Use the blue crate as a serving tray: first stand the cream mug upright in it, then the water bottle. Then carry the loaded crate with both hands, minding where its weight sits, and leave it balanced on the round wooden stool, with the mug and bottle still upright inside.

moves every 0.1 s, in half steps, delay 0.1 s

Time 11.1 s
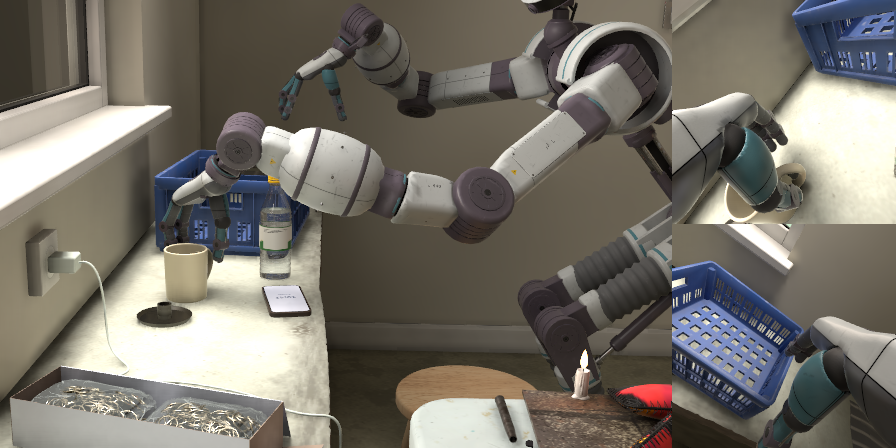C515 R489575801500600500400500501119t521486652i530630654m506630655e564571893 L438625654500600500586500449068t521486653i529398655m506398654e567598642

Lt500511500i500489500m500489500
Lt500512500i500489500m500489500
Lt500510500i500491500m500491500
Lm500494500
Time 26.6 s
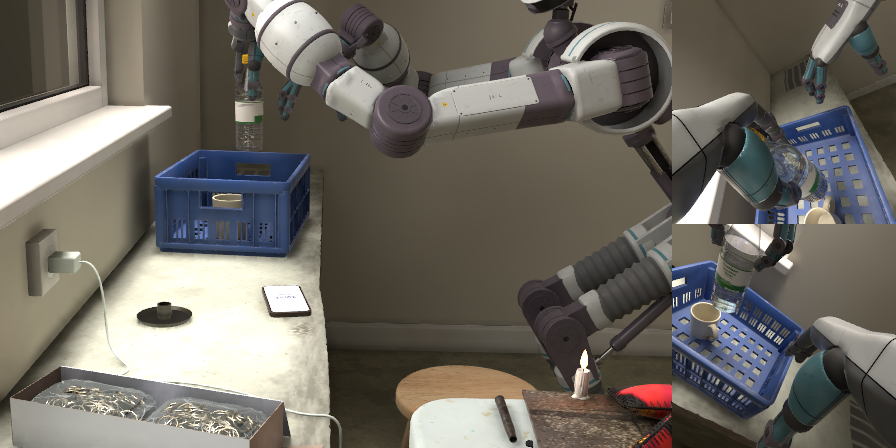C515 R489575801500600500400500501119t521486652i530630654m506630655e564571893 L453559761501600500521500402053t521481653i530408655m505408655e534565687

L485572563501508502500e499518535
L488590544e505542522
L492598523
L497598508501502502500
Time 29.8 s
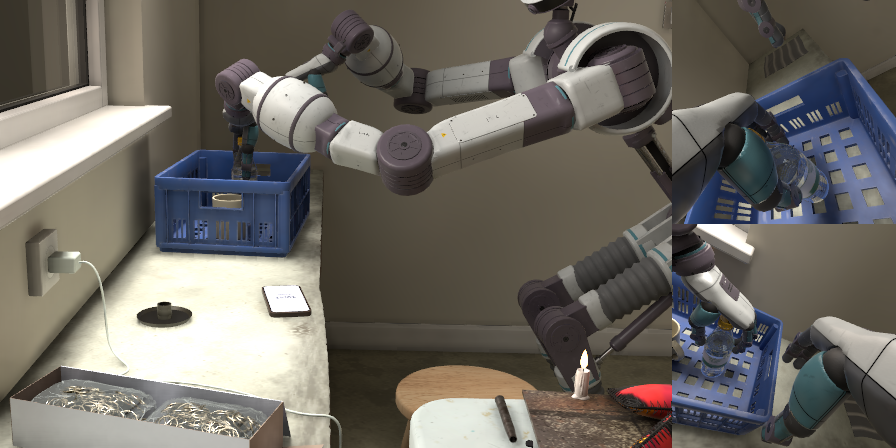C515 R480578803496600497406497533090t522503653i530613655m506613654e561567890 L449608776500600500515500401059t521484654i530406655m505406655e539586694

R465512510498536505500t500511500i500490500m500489500e484450492 L500420500t500508499i500489499m500489499e484456498
R465512510498536505500t500510500i500490500m500489500e482448488 L499402498t500496500i500504500m501504500
R465512510496536506500t500509500i500489500m500489500e484450487 L500394494t500489500i500512500m501512500
R467512509496536506500t500509500i500489500m500490500e482450483 L499408483500502500500t500485500
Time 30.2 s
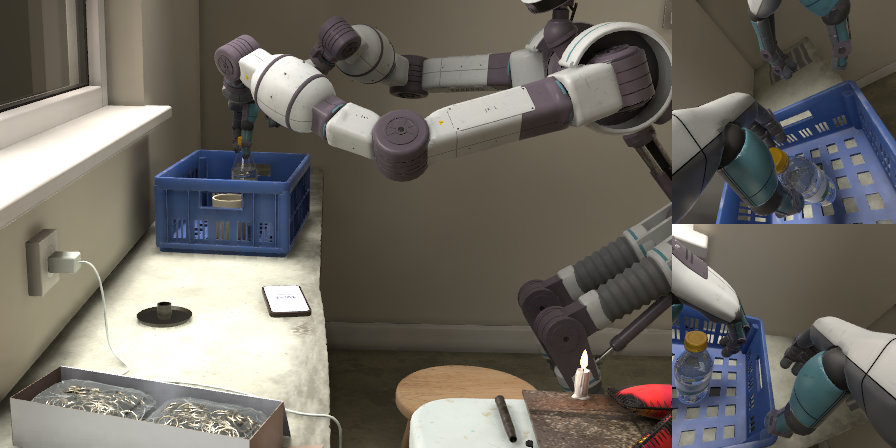C515 R472581805491600496419495558064t522516653i530600655m506600655e557556888 L449592776499600500515500401074t521490653i530396654m505396654e536577694

R469512508497536503500t500509500i500495500m500495500e481450480 L496446448500506506500t500488500i500504500m500504500
R471512508497536503500t500499500m500499500e479450474 L491486411500510511500t500497500i500504500m500504500
R472512505498536505500t500507499i500493499m500496499e480450473 L488510391500512511500t500498500
R472512505498534505500t500500499i500498500m500498500e478452468 L488512392500514511500t500502500i500499500m500501500
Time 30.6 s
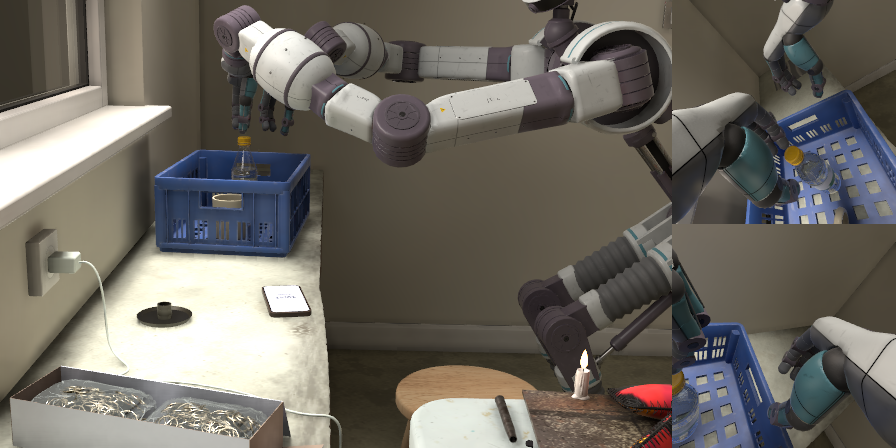C515 R465584807487599495438495578046t522524654i530591655m506591655e553545883 L448579766495600500511500401048t521476653i530408654m506408655e536571688

R474510506498534505500t500503500i500497500m500499500e480450467 L490510396500514511500t500494499i500503499m500501499
R477510507495536504500i500502500e482454466 L489512394498512512500t500499500i500501500m500501500
R478508505495536504500e483452464 L488510392499512513500t500498500i500501500m500501500
R480510504497536503500e480454456 L489514394498512512500t501491499i500505500m500504500
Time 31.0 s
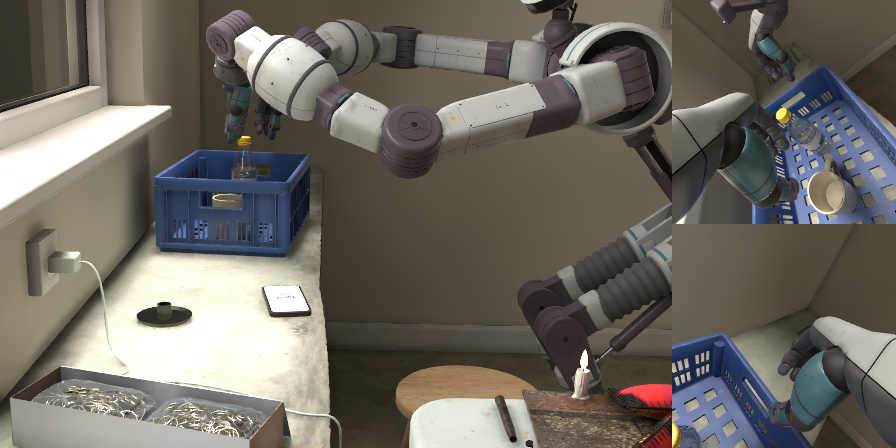C515 R459587809482598497461496592042t521526653i530588655m506590654e549535876 L445582742486599501500501400043t521473653i530411654m506410654e540574674

R482510503498536505500e483456457 L490528401499510509500t500500501i500500501m499500500
R483510505498536505500e484456457 L491536409499510509500t500496500i500503500m500501500
R483510505497534503500e484466457 L492536428499508507500t499504500i500497500m500498500
R484508504497532503500e485474459 L495528450t500502500
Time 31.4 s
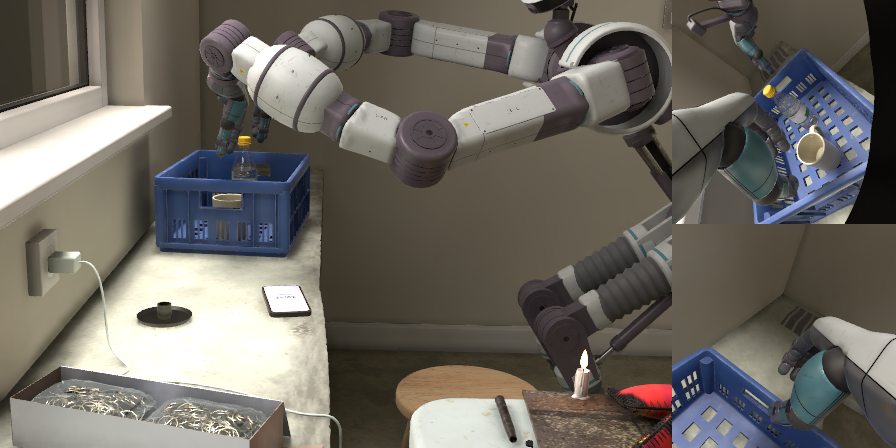C515 R455589810478598500488498599043t522526653i530589654m506590654e545525867 L442587720477597502492501400039t522471653i530412655m506412654e545576662

R487506505497528503500e488482466 L497516477i500498500
R491504504499520503500e492488475 L500506494
R496502500500510500500e497494486
Re497498493
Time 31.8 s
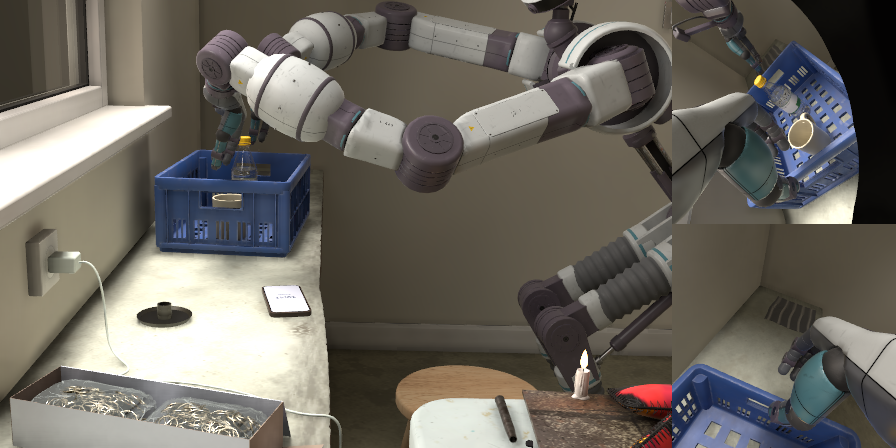C515 R451591811476597502509500600043t522526653i530589654m506590654e542521860 L441591713476597503490500400042t521473653i530411654m506411654e547577659

hold
hold
hold
hold
R498524496t500504500i500497500m500497500e499492492 L501524502t500496500i500503500m500503500
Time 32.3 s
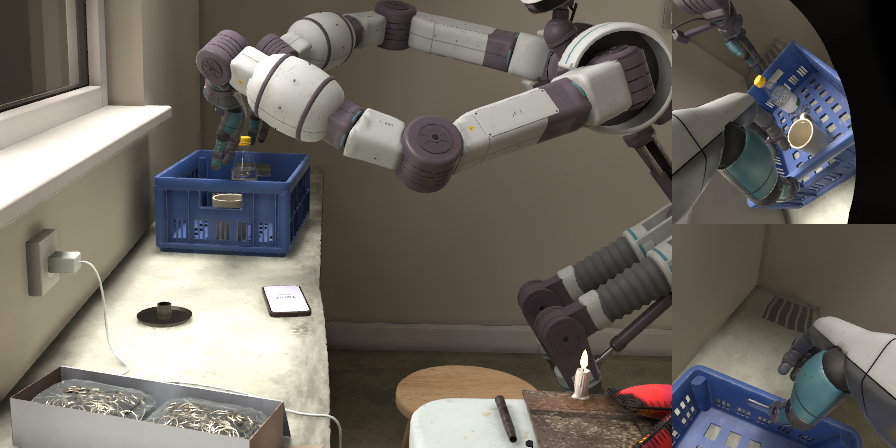C515 R451591811476597503510500599043t522526653i530589654m506590654e542521859 L441591713476597502490500400042t521473653i530411654m506411654e546578659

R496552495t500506500i500496500m500495500e495494483 L499552503t500495500i500504500m500504500
R496572495i500496500 L498576501t500495500i500504500m500504500
R497576499t500505500i500495500m500495500 L498578501t500496500i500504500m500504500
R503570503t500504500i500496500m500495500 L503572501t500496500i500504500m500504500
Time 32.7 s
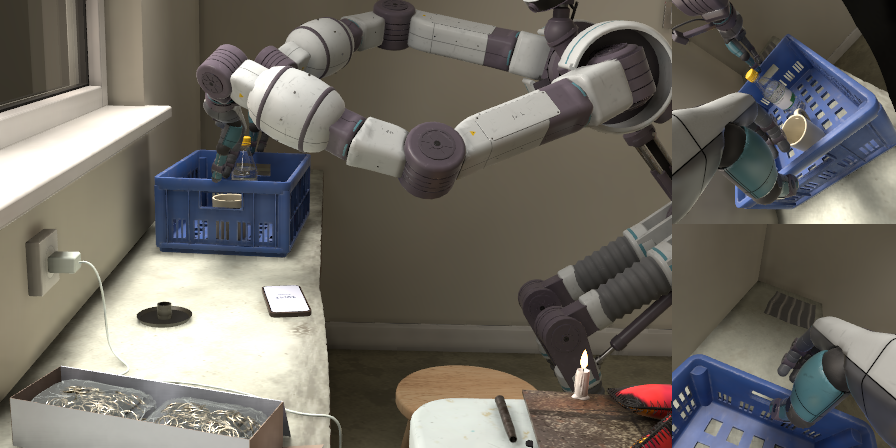C515 R451600810476597503510500599034t522531653i530585654m506586654e541521856 L441600714476597502490500400034t521469653i530414654m506414654e548581660

R500544500t500504500i500495500m500495500 L498546501t500496500i500504500m500504500
R502522499t500504500i500495500m500495500 L502522499t500496500i500504500m500504500
Rt500505500i500495500m500495500 L502504499t500496500i500504500m500504500
Rt500505500i500495500m500495500 Lt500496500i500504500m500504500
